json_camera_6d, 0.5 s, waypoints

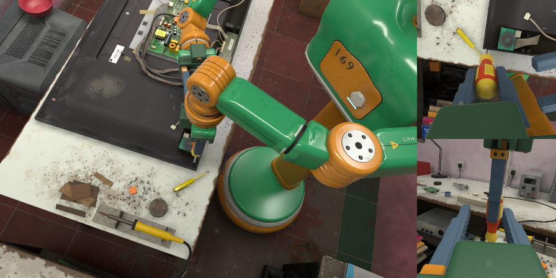R -10 -62 650, 12 92 -38, -99 8 -13, 42. L -20 7 643, -10 38 92, 5 -92 38, 25. Camera 771, 11 -39 -92
{"right": {"position": [-0.010, -0.062, 0.650], "rotation": [0.092, -0.390, -0.916, -0.988, 0.080, -0.133], "gripper": 0.042}, "left": {"position": [-0.020, 0.007, 0.643], "rotation": [-0.993, -0.084, -0.077, 0.049, -0.923, 0.382], "gripper": 0.025}}

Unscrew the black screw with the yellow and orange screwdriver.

{"right": {"position": [-0.011, -0.063, 0.650], "rotation": [0.095, -0.392, -0.915, -0.988, 0.076, -0.135], "gripper": 0.042}, "left": {"position": [-0.023, 0.010, 0.651], "rotation": [-0.993, -0.087, -0.082, 0.049, -0.922, 0.384], "gripper": 0.000}}
